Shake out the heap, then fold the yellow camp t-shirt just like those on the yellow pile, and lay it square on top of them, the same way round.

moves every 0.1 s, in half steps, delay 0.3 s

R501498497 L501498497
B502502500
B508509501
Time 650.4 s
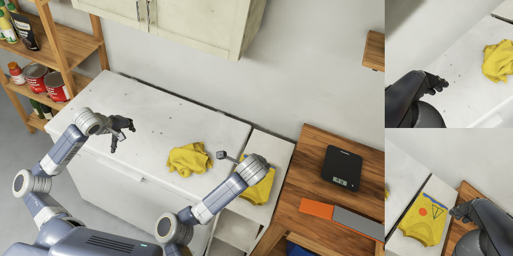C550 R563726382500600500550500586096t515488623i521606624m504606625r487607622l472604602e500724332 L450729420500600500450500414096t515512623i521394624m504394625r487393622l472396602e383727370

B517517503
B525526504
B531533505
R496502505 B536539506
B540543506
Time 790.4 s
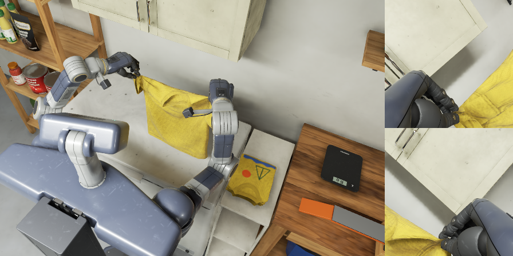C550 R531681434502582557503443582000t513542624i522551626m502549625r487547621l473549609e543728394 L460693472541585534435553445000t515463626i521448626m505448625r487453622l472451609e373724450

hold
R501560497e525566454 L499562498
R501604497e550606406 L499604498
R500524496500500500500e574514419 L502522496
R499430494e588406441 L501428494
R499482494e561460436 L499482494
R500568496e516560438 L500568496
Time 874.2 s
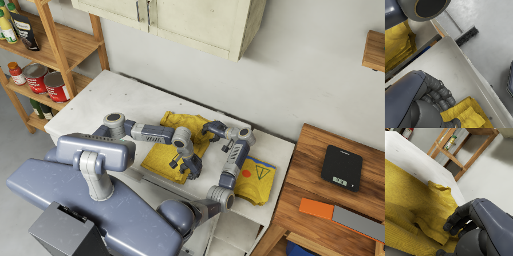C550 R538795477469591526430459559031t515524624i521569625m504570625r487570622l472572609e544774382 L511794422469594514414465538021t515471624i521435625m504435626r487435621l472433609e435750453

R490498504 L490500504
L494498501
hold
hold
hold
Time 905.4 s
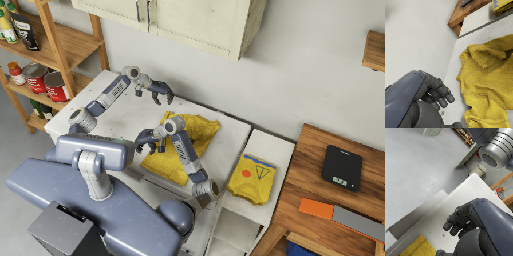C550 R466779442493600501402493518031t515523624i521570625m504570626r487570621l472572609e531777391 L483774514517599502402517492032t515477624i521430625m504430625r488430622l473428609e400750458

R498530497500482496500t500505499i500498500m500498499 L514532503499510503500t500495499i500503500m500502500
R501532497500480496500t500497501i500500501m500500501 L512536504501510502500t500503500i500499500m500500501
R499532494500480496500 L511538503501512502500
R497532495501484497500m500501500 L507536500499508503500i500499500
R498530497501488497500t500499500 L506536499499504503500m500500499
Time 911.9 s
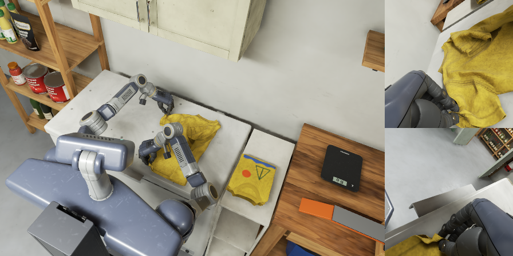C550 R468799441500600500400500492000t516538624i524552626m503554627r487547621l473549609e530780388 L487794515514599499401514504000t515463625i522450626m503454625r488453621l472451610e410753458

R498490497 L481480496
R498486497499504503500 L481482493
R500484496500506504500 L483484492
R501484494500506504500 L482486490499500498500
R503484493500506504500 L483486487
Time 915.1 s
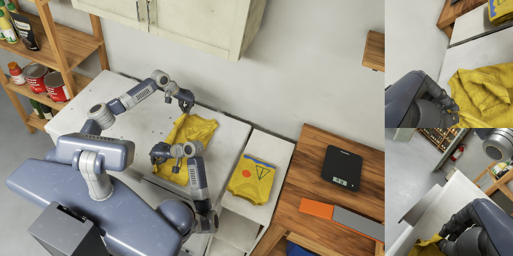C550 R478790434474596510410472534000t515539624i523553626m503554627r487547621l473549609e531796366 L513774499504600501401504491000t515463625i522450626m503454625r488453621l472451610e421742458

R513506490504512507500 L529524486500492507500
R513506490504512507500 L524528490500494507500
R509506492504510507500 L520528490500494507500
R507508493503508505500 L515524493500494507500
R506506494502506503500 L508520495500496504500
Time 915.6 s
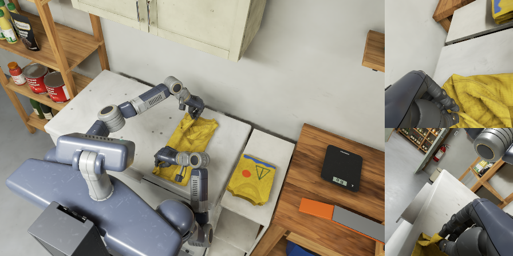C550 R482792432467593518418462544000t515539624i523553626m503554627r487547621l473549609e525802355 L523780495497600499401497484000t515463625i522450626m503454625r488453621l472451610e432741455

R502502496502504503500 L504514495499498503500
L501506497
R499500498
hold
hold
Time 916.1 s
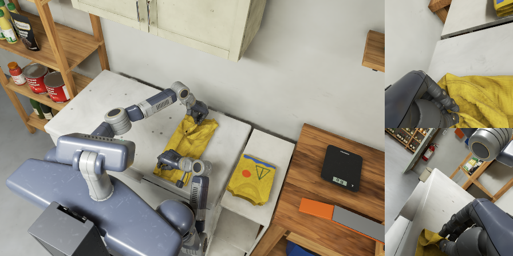C550 R484793431463590523424457548000t515539624i523553626m503554627r487547621l473549609e520805349 L527787493492600498402491480000t515463625i522450626m503454625r488453621l472451610e439742452

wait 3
R496500498 L496500498
hold
R497500499
L497498499
hold
hold
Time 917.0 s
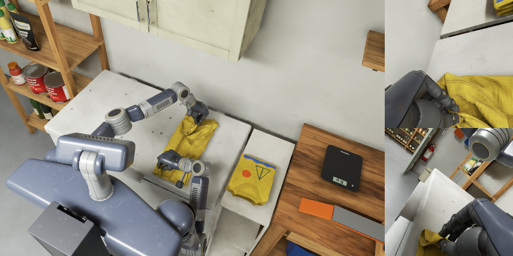C550 R484793431463590523424457548000t515539624i523553626m503554627r487547621l473549609e520805349 L527787493492600498402491480000t515463625i522450626m503454625r488453621l472451610e439742452

hold
R503500493501500502500 L505502497500498500500
R510502489502502503500 L511508495500496500500
R513502487 L514508496501494502500
R511502488502502503500 L512510497501494502500
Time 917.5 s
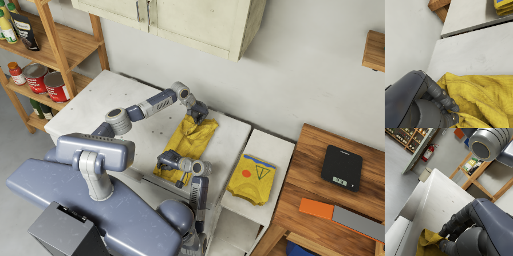C550 R484793431463590523424456548000t515539624i523553626m503554627r487547621l473549609e520805349 L527787494492600498402491480000t515463625i522450626m503454625r488453621l472451610e439742452

R510504489502502503500 L514508496502496499500
R511504488502502503500 L512508497502496499500
R511502488 L512508497500494500500
R510502489501502502500 L512508497
hold
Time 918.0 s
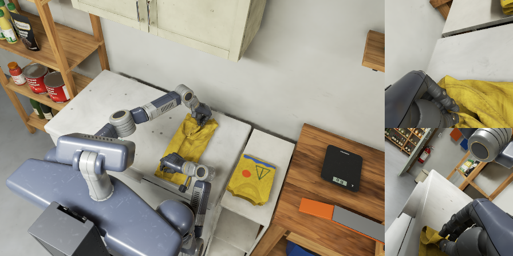C550 R487795428461588526426453549000t515539624i523553626m503554627r487547621l473549609e516806345 L531790493491600498404491475000t515462625i522450626m503454625r488453621l472451610e444742450

R501500497
hold
hold
hold
hold
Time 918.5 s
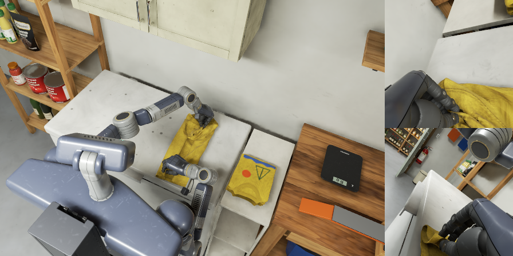C550 R489795427460588527428452549000t515539624i523553626m503554627r487547621l473549609e514807343 L534791493491600498404491473000t515462625i522450626m503454625r488453621l472451610e447741447

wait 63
R494496501499498498500
R488490507498496497500
R482488513497494492500
R478486514495494489500
R478488514494492490500
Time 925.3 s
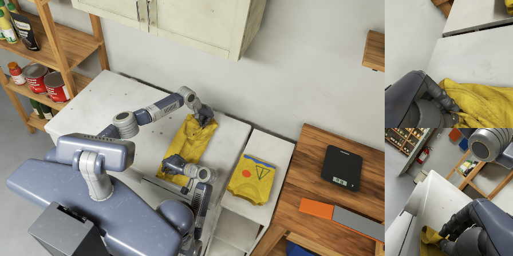C550 R488794427460588526427453549000t515539624i523553626m503554627r487547621l473549609e515807344 L534791493491600498404491473000t515462625i522450626m503454625r488453621l472451610e447741448

R480490513494492490500e539480537
R483492511495492489500e536480534
R485494510496492490500
R484496508496492490500
R484496508495492489500
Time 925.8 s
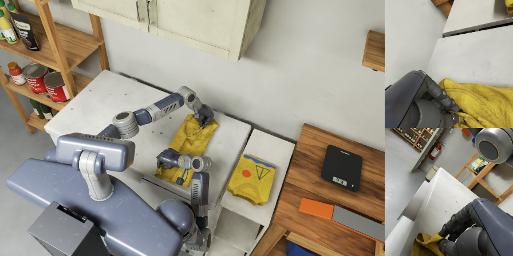C550 R483792431468593518419463545000t515539624i523553626m503554627r487547621l473549609e524803353 L534791493491600498404491473000t515462625i522450626m503454625r488453621l472451610e447741448

R485496507495492489500
R485496507495492489500
R485496507495492489500
R484498508495490489500
R485500510495492489500
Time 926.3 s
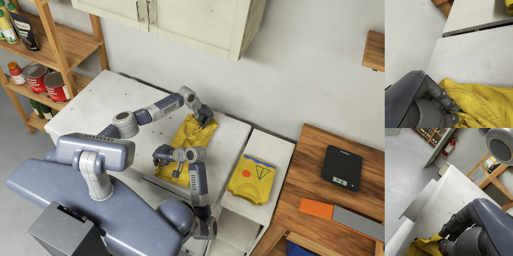C550 R480791434476596512412473540000t515539624i523552626m503554627r487547621l473549609e530798362 L534791493491600498404491473000t515462625i522450626m503454625r488453621l472451610e447741448

R485502510496492490500
R485504507496492490500
R486504504496494490500
R489504505499496494500
R492504503500496496500
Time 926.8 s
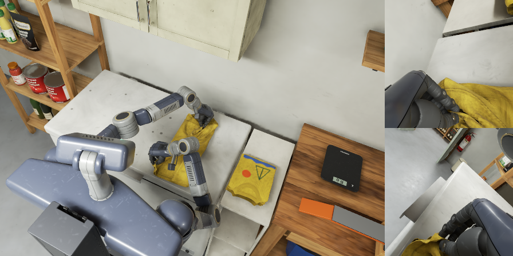C550 R476791436485599506407484534000t515539624i523552626m503554627r487547621l473549609e533792371 L534791493491600498404491473000t515462625i522450626m503454625r488453621l472451610e447741448

R496500500
hold
hold
R502500496500504504500
R507500493503506508500
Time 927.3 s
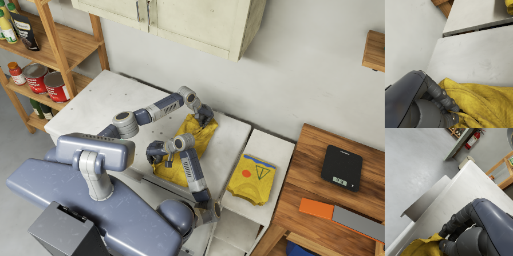C550 R475792437490599504405489531000t515539624i523552626m503554627r487547621l473549609e533789375 L534791493491600498404491473000t515462625i522450626m503454625r488453621l472451610e447741448

R514498489506508513500
R518500487506510517500
R517502485506512517500
R518502487506512517500
R518504487508512516500
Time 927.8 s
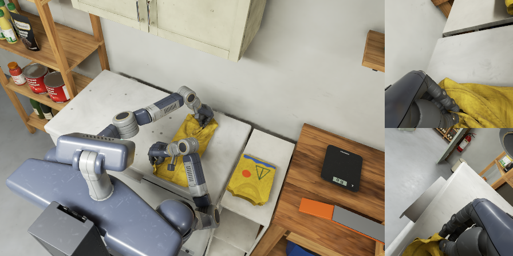C550 R477792436482598507408481535000t515539624i523552626m503554627r487547621l473549609e532792371 L534791493491600498404491473000t515462625i522450626m503454625r488453621l472451610e447741448

R517508485508512516500
R513510487508510516500
R511510488507508515500
R508508490505506508500
R506506494503504505500
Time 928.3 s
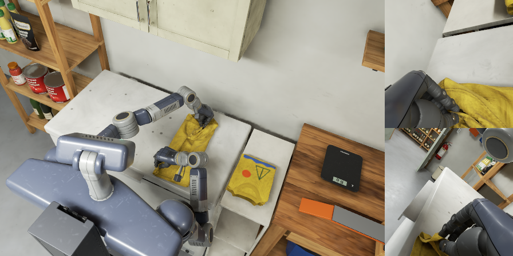C550 R481794433468593517418463543000t515539624i523553626m503554627r487547621l473549609e526801356 L534791493491600498404491473000t515462625i522450626m503454625r488453621l472451610e447741448

hold
R499500498
R497498499500502500500
hold
R499500498500500500500
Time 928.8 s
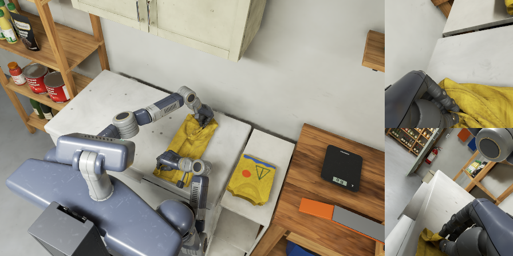C550 R483795431462590522422456545000t515539624i523553626m503554627r487547621l473549609e520805349 L534791493491600498404491473000t515462625i522450626m503454625r488453621l472451610e447741448

hold
Rt504531485 Li496519491l500499500
R499498498499500498500t503521490i497490495m501495496r500505501l498505501 Lt503476490i498510496m502502498r499495501l499495500
R501498497497500495500t501501498i498506500m501507499r500510500l498516501 L498496497t501496497i499494500m501488501r499488501l499486501
R500498496496500493500t500487500i499515500m501513500r499523502l499523501 L499494498t500511500i499484501m500479502r499481501l500480500
R500498496497502492500t500484501i499518500m500514499r500518501l501516499 L499494498t500515500i498482499m501483500r500486500l501482500
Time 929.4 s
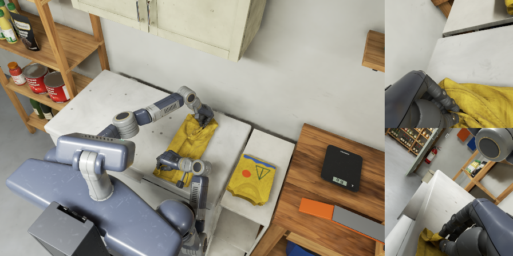C550 R483795431462590522422456546000t515539624i523553626m503554627r487547621l473549609e520805349 L534791493491600498404491473000t515462625i522450626m503454625r488453621l472451610e447741448

R501498497497502492500t500484501i499512499r500510499 Lt500517500i498484498m501487499r501492499l501490499
R501498497496500493500t500493500i499504499m500504499r501503498l501502499 L496494498t500507500i499493499m501494499r501494500l501496499
R501498497496500493500t500498500 L496494498m500497500r500496500
R501498497496500493500 L496492498i501501501
R506498494496500493500t500501500 L493484497501498497500t500499500
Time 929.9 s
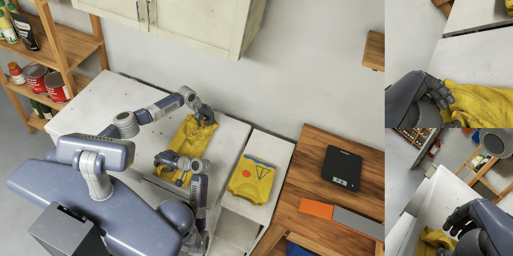C550 R484795431468593519420463548030t515525624i521570625m504569625r487568622l472570609e522804351 L534791493491600498404491473028t515475624i521431625m504433625r487434621l472430610e448741447

R511500491497502495500 L490472499501498494500
R513500490497502495500 L483460499503500489500e459494528
R513498490497502495500 L479450497503500486500
R513498490497500495500 L474458495503500489500
R513500490497500495500 L470470493
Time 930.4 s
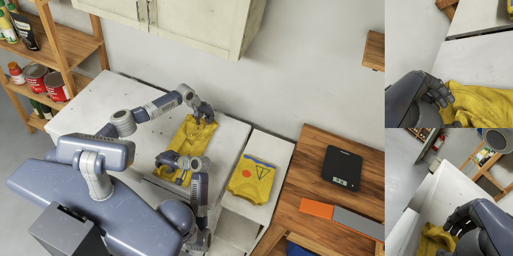C550 R486795429474595516419469550030t515525624i521569625m504569625r488569621l472571610e524803352 L533786493494600498404494472029t515475624i521431625m504431625r487431622l473429609e445740449

R514500489497502495500 L465478489501500497500
R514498489497502495500 L460480485500500496500
R511494491498502497500e514496500 L452482480500500496500
R507490493499504498500 L447482476501502497500
R509488492498506497500 L444486471501502497500
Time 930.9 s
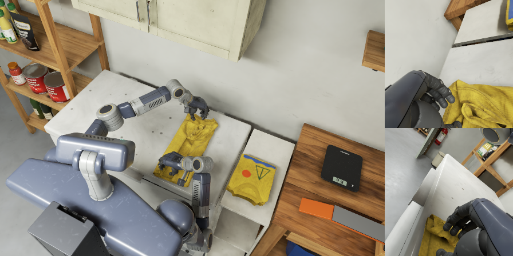C550 R490795427478597513418475552030t515525624i521569625m504569625r488569621l472571610e525802352 L525777492502600501404502472029t515475624i521431625m504431625r487431622l473429609e430740456

R514484489497508495500 L445486468e436506507
R517482489498510497500 L446488466501500497500e437504504
R517484489498510497500 L445490461501502497500
R514484489497510495500 L447492460501502497500
R514484489497510495500 L451492460
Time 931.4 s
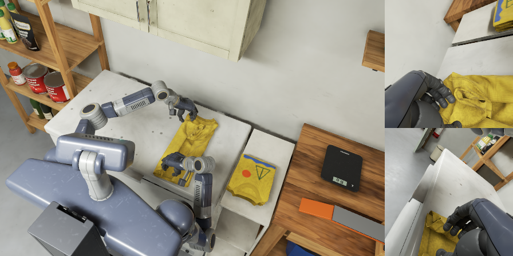C550 R494792424482598512420479556030t515525624i521569625m504569625r488569621l472571610e528801352 L511773485505600501404505473029t515475624i521431625m504431625r487431622l473429609e412743460

R514486489498510497500 L459494457499500498500
R515486490498510497500 L464496454501500497500e458508493
R514484492498510497500 L469498454e461504494
R513484490499510498500 L473500453
R513486490497508499500 L477502451
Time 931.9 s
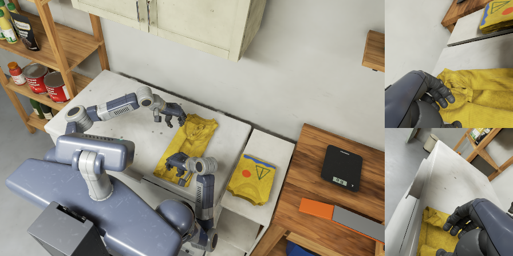C550 R498788422487599511426483565030t515525624i521569625m504569625r488569621l472571610e530800352 L498771474508600502404508474029t515475624i521431625m504431625r487431622l473429609e396747459

R514486492497508499500 L478502450
R514486492499510498500 L478502450
R514486492498512497500 L479504447e482504494
R514486492498510497500 L478504445e482502494
R514488492499510498500e520488497 L481504446e485504495
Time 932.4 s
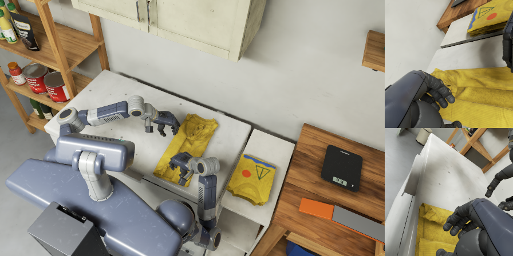C550 R502784420489599510431485571030t515525624i521569625m504569625r488569621l472571610e533799354 L491771461508600503404509474029t515475624i521431625m504431625r487431622l473429609e388749457

R514492492497510499500e524488492 L482506448e488506496
R514494492496510498500e522490493 L483508447e491506496
R514496492498510497500e516492492 L483508447e492506495
R514498492499510498500e511496488 L484510448e493506497
R514500492499510498500e510496486 L485514450e496508498
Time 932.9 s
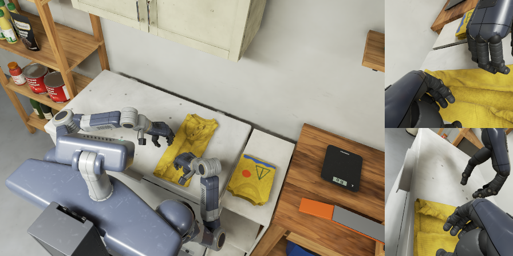C550 R506781418492599509439488578030t515525624i521569625m504569625r488569621l472571610e537797353 L485773446508600503404509474029t515475624i521431625m504431625r487431622l473429609e384750455

R514502492499510498500e509498485 L487518452e498512497
R514504492499510498500e504500488 L490520457e500514496
R512504493498508501500 L491522463e501514497
R508502495498506501500 L494518471e502512499
R507502496499504498500 L496512482e502508499
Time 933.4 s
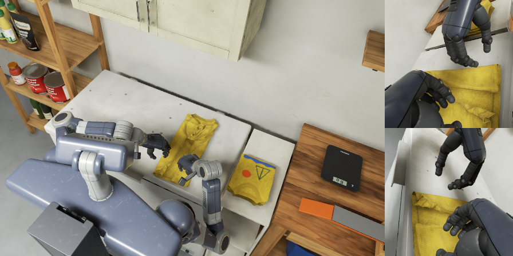C550 R511782416495600508446491584030t515525624i521569625m504569625r488569621l472571610e540795349 L481777433508600502404509474029t515475624i521431625m504431625r487431622l473429609e383752454

L498506489
hold
hold
hold
hold
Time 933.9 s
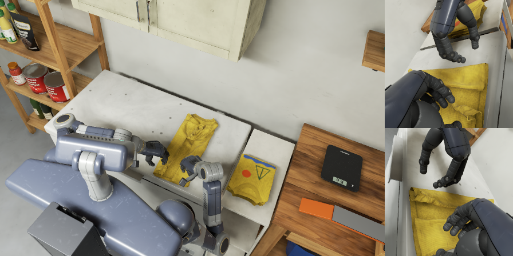C550 R513782415496600507450492586030t515525624i521569625m504569625r488569621l472571610e540796348 L480781428508600502404509474029t515475624i521431625m504431625r487431622l473429609e383754454

hold
L500500500
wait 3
R501504497501500502500 L499506498499500498500
R501510497 L497512499501500497500
R500518496503502501500 L493520500502502496500
R501522494506502501500 L493524500502502496500
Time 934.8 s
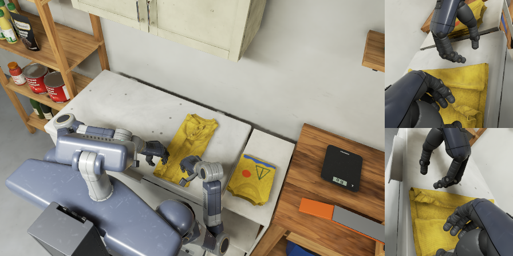C550 R513782415496600507450492586030t515525624i521569625m504569625r488569621l472571610e540796348 L481781428508600502404508474029t515475624i521431625m504431625r487431622l473429609e383754454

R501522494 L494526501500500496500
R500522496504500502500 L496526500500500496500
R501522497504500502500 L496526500502500496500
R501522497 L496524500502500496500
R501520497503500501500 L497520499
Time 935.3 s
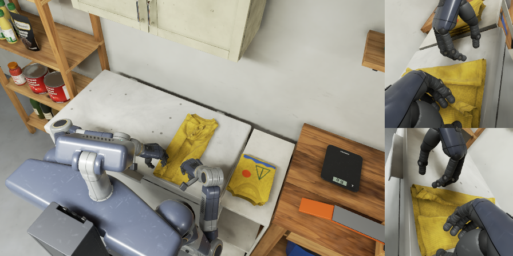C550 R513787415494599510451488586030t515525624i521569625m504569625r488569621l472571610e533800343 L480787428512599503404512474029t515475624i521431625m504431625r487431622l473429609e378760450

R499520498 L499520498
R499520498 L499520498
R499518498 L497520499
R501516497 L498516501e492502495
R501514497 L499514498
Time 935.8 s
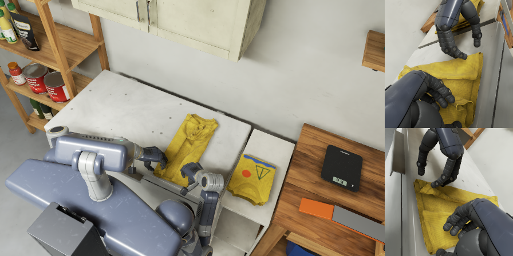C550 R513793414493599513451485586030t515525624i521569625m504569625r488569621l472571610e523804339 L479793429514599503404514475029t515475624i521431625m504431625r487431622l473429609e374765446

R499510498 L499510498
R499506498 L501506497
R499504498i500501500r500498500l500498500
Rt500505499i500498500m500499500r500496500l500496500 L499500498
Rt501508499i500497500m500498500
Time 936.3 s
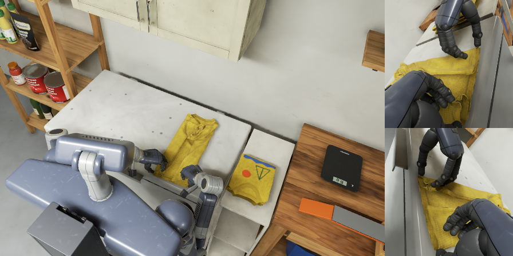C550 R513798414493599513451485586030t515525624i521569625m504569625r488569621l472571610e517806337 L479798429514599503404514475029t515475624i521431626m504431625r487431622l473429609e373767444

Rt501508499
Ri500497499r500498500l500498500
Rt500501500i500498500m500498500r500497500l500497500
Rt499499500i500499500
Rt499498501
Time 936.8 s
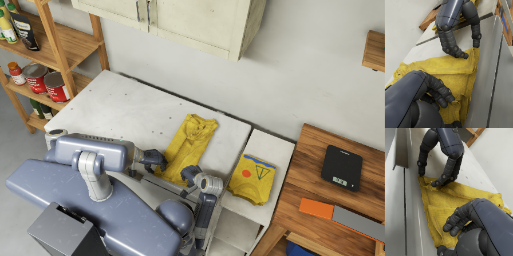C550 R513798414493599513451485586021t516531623i521567625m504568625r488565621l472567610e517806337 L479798429514599503404514475029t515475624i521431626m504431625r487431622l473429609e373767444

Rt499498501r500498500l500499500
Rt500498501
Rm500499500l500499500
Rl500499500
Rr500499500
Rl500499500
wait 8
Rt500499500
hold
hold
Rt500502500i500499500 Lt500497500i500504500m500503500r500504500l500503500
R500500500t501511497i500495499m500497499 L502500499t500495500i500505500m500505500r500505500l500505500
R498502501t502521493i500489497m500494498 L504502500i500506500r500505500
R498504504t503528488i499485495m500491497 L504502500t500496500i500506500m500505500r500505500l500505500
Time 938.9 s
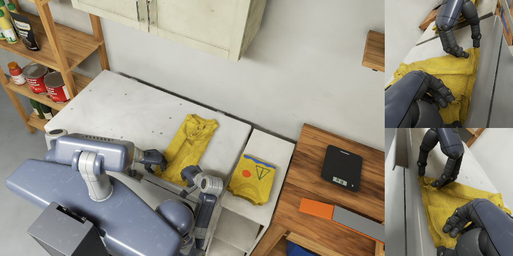C550 R513798414493599513451485586021t515529624i521565625m504565625r488560621l472562609e517806337 L479798429514599503404514475029t515475624i521431626m504431625r487431622l473429609e373767444

R496504505r500499500l500499500 L504502500t500496500i500506500m500505500r500505500l500505500
R497504502t502516493i499490497m500495499r500498500l500498500 L504502500t500496500i500507500m500505500r500505500l500505500
R497504502i500489497 L504500500t500496500i500507499m500505500r500506500l500505500
R497506502t502516493i500488496m500495499r500498501l501498500 L504502500t500495500i500507499m500505500r500506500l500505500
R496506505t502517492i500487496m500494499r500498501l501497500 Lt500495500i500507499m500505500r500506500l500505500
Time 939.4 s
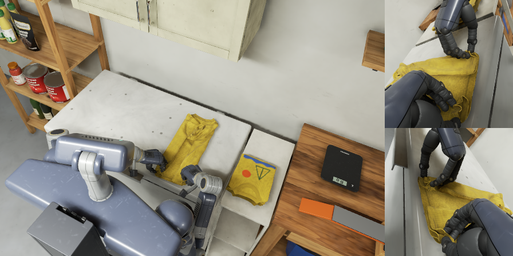C550 R512799416493599513451485586000t516544620i520559623m504559623r488560621l472562609e517806337 L480798429514599503404515475016t515469624i521439626m504439625r487439622l473437609e374767444

Rr500498500 L503502501t500495500m500505500r500506500l500505500
R498506504t502518491i499486495r500498500 L504502500t500494500i499506500m500505500r500506500l500505500
R497504502t502519491m501494498l500498500 L503502501t500494500i499506499m500505500r500506500l500505500
R498504501r500499500 Lt500493500i500506499m500505500l500505500
Rt503520491i500486495 Lt500491499i500506498m500506500l500505500
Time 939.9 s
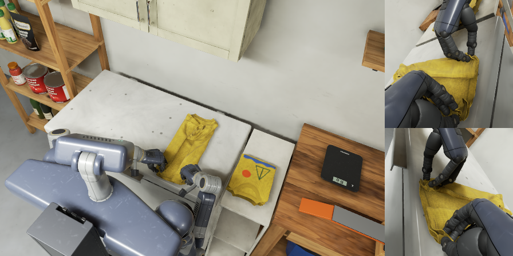C550 R512799416493599513451485586000t516544621i521558624m504557624r488556622l473558609e517806337 L481798430514599504404515475003t515464625i522446626m504446625r487448622l472444609e375768445

Ri500485495r500499500 Lt501490497m500502499
L499502498t502478491i498512495m500505497
R499504498t502520490m500493498r500499500l500499500 Lt504467485i497519492m501507495
Rt502521490i500484494r500499500 Lt504464483i497521491m501508496
hold
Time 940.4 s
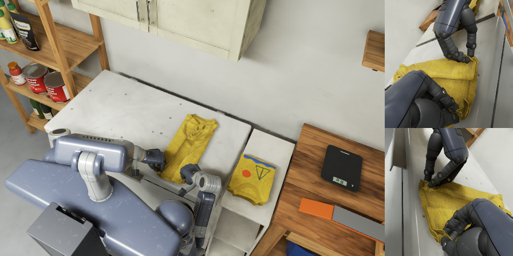C550 R512799417493599513451485586000t516544621i520559625m505557624r488555622l473557609e517806337 L481798430514599504404515475000t515462626i522448626m504451626r487453622l472451609e376767445

Rm500493497r500499500l500499500
Rr500499500
Rt502522489m500492497
Ri498483493
hold
Rr500499500
hold
hold
Rl500499500
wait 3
